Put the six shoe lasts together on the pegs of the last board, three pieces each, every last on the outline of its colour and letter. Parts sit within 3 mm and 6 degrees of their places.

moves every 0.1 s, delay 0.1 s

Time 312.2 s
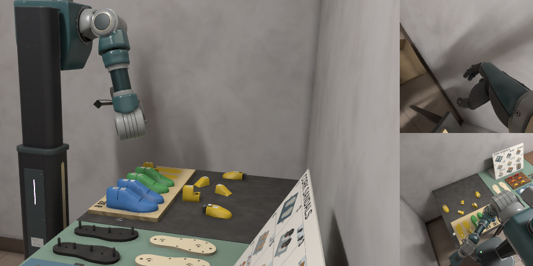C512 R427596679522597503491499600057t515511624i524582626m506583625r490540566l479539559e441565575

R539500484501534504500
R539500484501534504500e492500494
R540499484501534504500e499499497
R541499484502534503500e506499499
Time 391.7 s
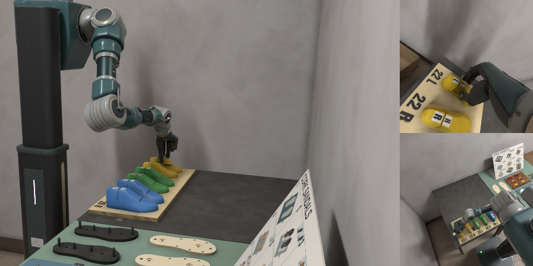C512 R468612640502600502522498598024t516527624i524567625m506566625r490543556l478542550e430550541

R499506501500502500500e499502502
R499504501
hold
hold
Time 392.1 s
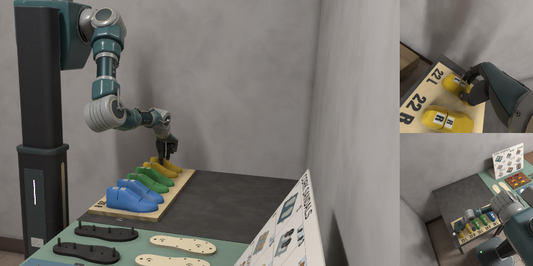C512 R468613640502600502523498597024t516527624i524567625m506566625r490543556l478542550e430550542

R500500501t501514497i498493498m500493498
Rt500504499i500498499m500498499
R500499501t500499500i500501500m500501500
R499498501t500499500i501501500m500502500
R499490501t500499500i500502500m500502500
R498481500t500498500i500503500m500502500
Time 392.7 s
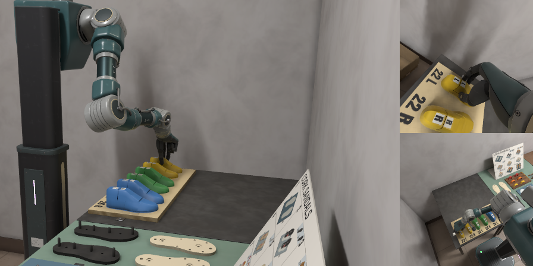C512 R468613640502600502523498597028t516525624i524568625m507568625r490543556l478542550e430550542

R497470499t500494500i500506500m500506500r500499502l500499501
R494464498t500490500i500509500m500510500r500498503l500499503
R488461497r500498507l501498506
R484464495i499505500r500500505l500500504
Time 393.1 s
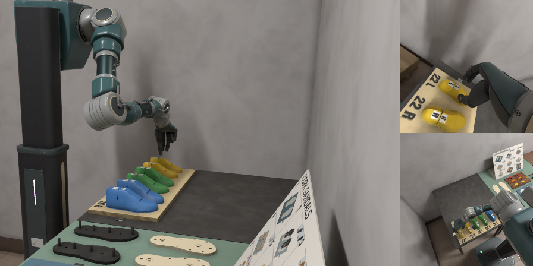C512 R466600639502600502523498597043t516518624i524576625m507576625r490542558l478541553e430548539

R485470495t499498500r500499503l500500502
R488477496r500500502l500500502
R493487498r500500502
Rr500500502
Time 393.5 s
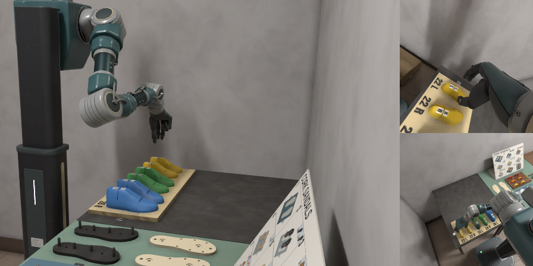C512 R461589637502600502523498597049t515514624i523579625m507579625r490541563l478540557e428545535

Rr500500502l500500502
hold
Rr500499501l501500501
R499500501
Rt505502501i501504500m500501500
Rt530518498i502520498m500512502r500499507l500499501
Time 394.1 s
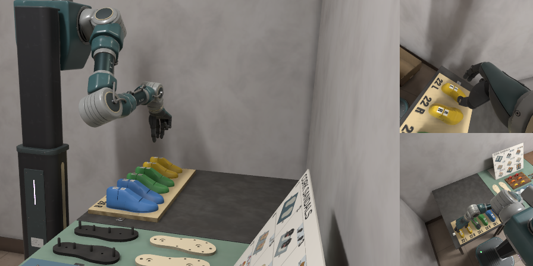C512 R461588637502600502523498597049t515514624i523579625m507579625r490540566l479540559e428545535

Rt550540486i502540491m499538499r498507532l499500516
Rt548559468i502552478m498559487r494547553l492519540
Rt519566456i501539478m498556477r490592533l482563537
Rt489555461i501522483m498535479r492592501l480577512
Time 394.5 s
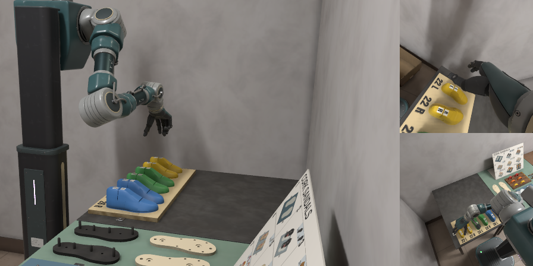C512 R461588637502600502523498597052t571562604i526628611m505629621r485564614l477547590e428545535

Rt488529478i500510490m499514488r500559477l487559489
Rt494508495i499501499m500503497l497523487
Rt500492507i493479518m499479514r502498501
Rt493478513i490445529m499432520r503453520l503479512
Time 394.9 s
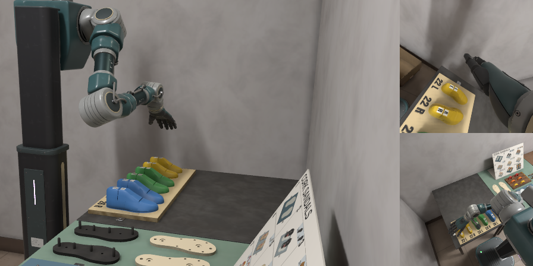C512 R461588637502600502523498597030t561601576i526640600m504651605r482643600l459618591e428545535

Rt481466512i493419522m501401488r506410502l511443510
Rt469458501i498430507m503420459r507412463l517426480
Rt470463493i500459497m503462456r504448451l514446461
Rt481477493r502486468l510480462
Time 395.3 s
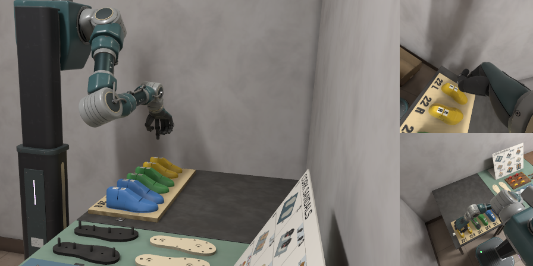C512 R461588637502600502523498597000t536562587i517557627m506547590r489545589l471546588e428545535

Rt491491497i500494498m500498493
Rt497498498i500498500m500500495r500500494l501500494
R503500499500501500500t498498499i500498500m500500496l500500498
R509500495500503500500
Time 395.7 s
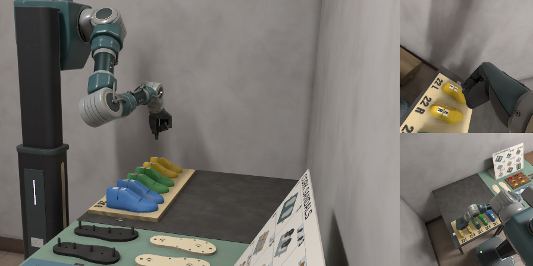C512 R461588637502600502523498597000t523546581i517549625m506544576r490540568l478539561e428545535

R517500490500504500500l500500499e501495496
R523501486500506501500t499499499r500500499
R528505483500507501500
R531514481499508501500
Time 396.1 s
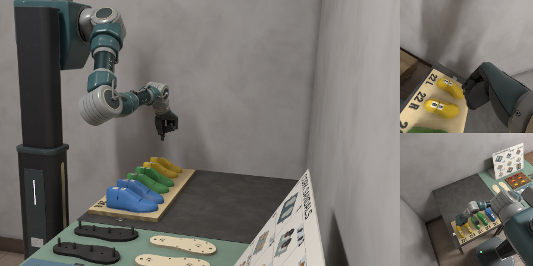C512 R469589632501600502530498595000t521544580i517547624m506544574r490540566l478539560e428543534

R527524484499507501500
R517533490
R507536496500502500500
R502533499
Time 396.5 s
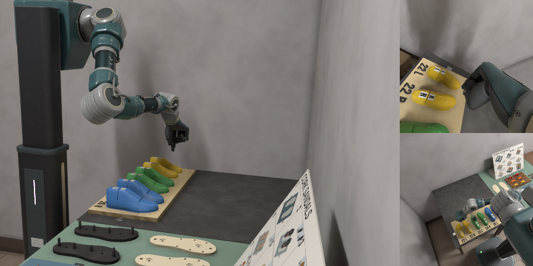C512 R478599626499600501537499593000t521544580i517547624m506544574r490540566l478539560e430541532

R500526501
R499518501
R499511501
hold
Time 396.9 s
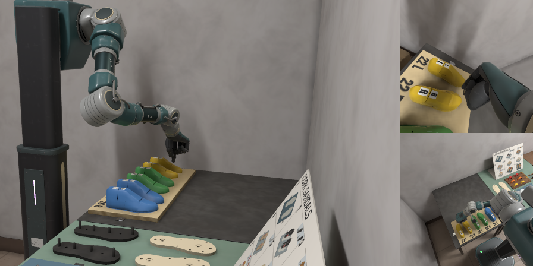C512 R479609626500600501538499593000t521544580i517547624m506544574r490540566l478539560e429544535

hold
R498500500
hold
hold
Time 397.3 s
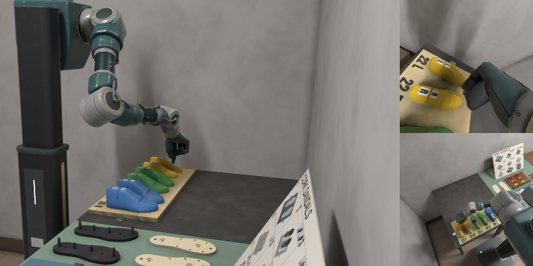C512 R478610626500600501538499593000t521544580i517547624m506544574r490540566l478539560e428544535

R500500501
hold
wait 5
R499512501
R499523500500500499500
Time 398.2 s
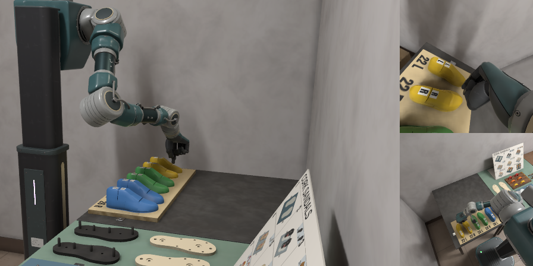C512 R479610626500600501538499593000t521544580i517547624m506544574r490540566l478539560e429544535

R499526500
R499520501
R499512501
hold
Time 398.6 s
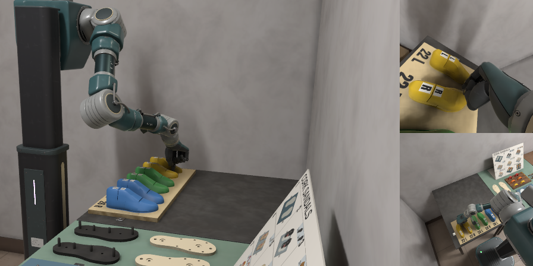C512 R478619626500600501538499593000t521544580i517547624m506544574r490540566l478539560e428546537

hold
hold
R499499500
R499500499
R498500498
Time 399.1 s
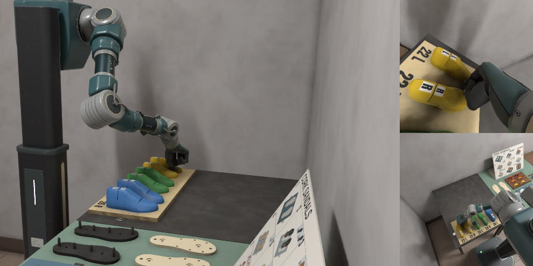C512 R478620626500600501538499593000t521544580i517547624m506544574r490540566l478539560e428546537

R498500498
R499499498
R499500498i500501500
hold
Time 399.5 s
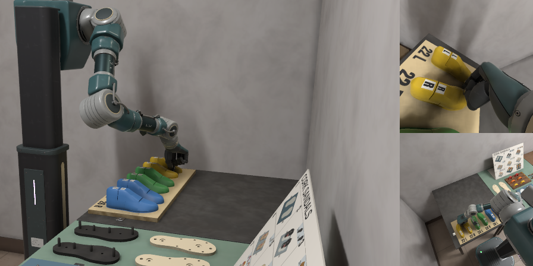C512 R478620625500600501538499593000t521544580i517548624m506544574r490540566l478539560e428546536

Ri500499500
Ri500498500
Ri500497499
R500500502i500499500
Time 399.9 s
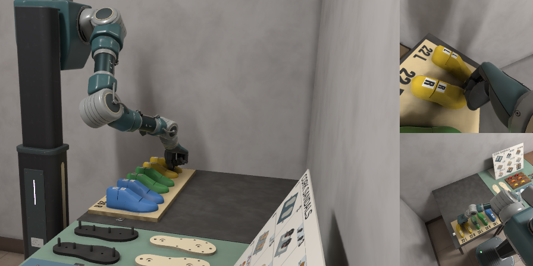C512 R478620625501600501538499593000t521544580i517548625m506544574r490540566l478539560e428545536

R500500503i500501500
hold
hold
hold
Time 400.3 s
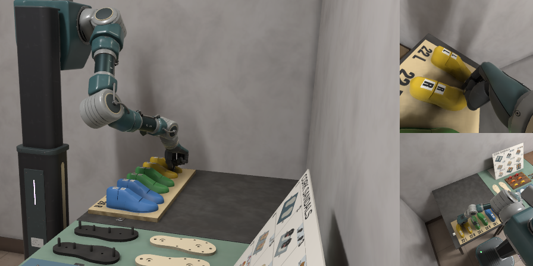C512 R478620625500600501538499593000t521544580i517547624m506544574r490540566l478539560e428546537

R499491500
R499482500
R499473501e498495495
R498467501
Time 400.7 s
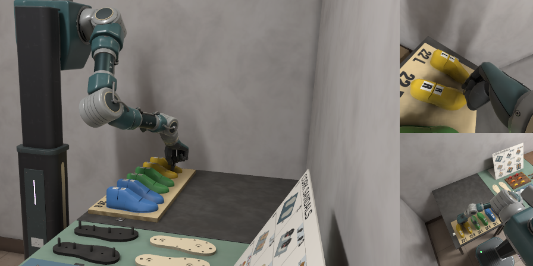C512 R478615625501600501538499593000t521544580i517548624m506544574r490540566l478539560e428545535

R492463502
R487462504e501490490
R485466505e506488489
R486472504e506489491
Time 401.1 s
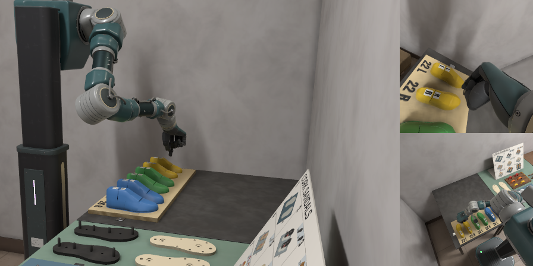C512 R475600626501600501538498593000t521544580i517548624m506544574r490540566l478539560e426542532

R489480503
R492486503
R496493502
R498497501
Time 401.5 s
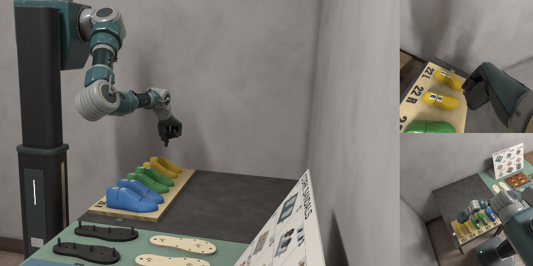C512 R471593627501600501538499593000t521544580i517548624m506544574r490540566l478539560e427539530

hold
hold
Ri500498500
Rt500501508i499507502m500500504
Rt498493528i500525505m499502521
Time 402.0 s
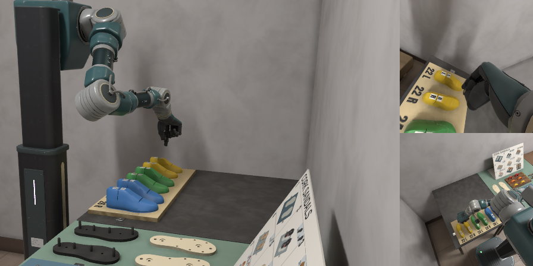C512 R471592627500600501538499593000t521544580i517547624m506544575r490540566l478539560e427539530

Rt496470542i502545503m499523542
Rt495447533i506546499m500555544l501500500
Rt496452515i505528497m501553528
Rt498473501i505518496m501535509
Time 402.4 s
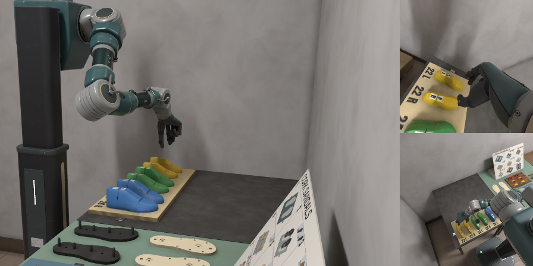C512 R471592627500600501538499593065t516506625i520594628m505579624r490540566l478539560e427539530

Rt499490498m501517500
Rt500496499
hold
hold
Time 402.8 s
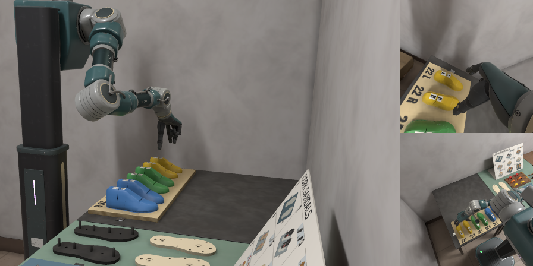C512 R471592627500600501538499593096t515488623i524604625m506606626r490540566l478539560e427539530

hold
hold
hold
hold
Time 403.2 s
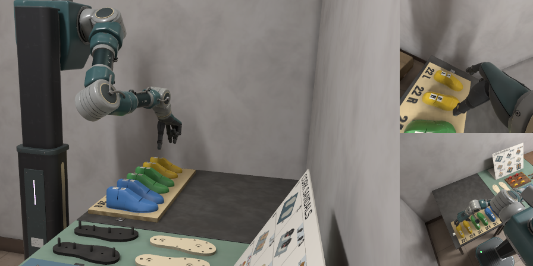C512 R471592627500600501538499593096t515488623i524604625m507606626r490540566l478539560e427539530

hold
hold
hold
hold
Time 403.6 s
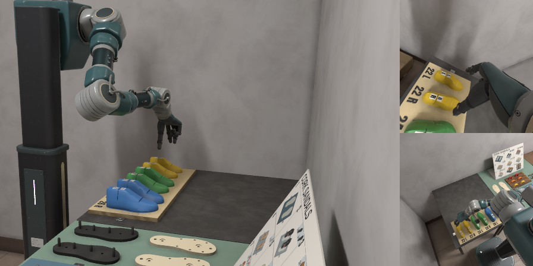C512 R471592627500600501538499593096t515488623i524604625m507606626r490540566l478539560e427539530

done
